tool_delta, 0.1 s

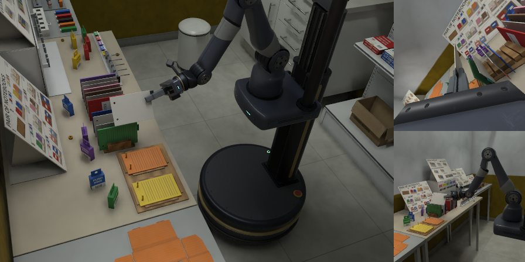R -108 982 1217, -84 21 -49, -30 57 76, 1. Base. Camera 1182, 5 68 73, 100 -7 0

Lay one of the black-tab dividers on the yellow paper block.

R476473502505500518499 B500500500
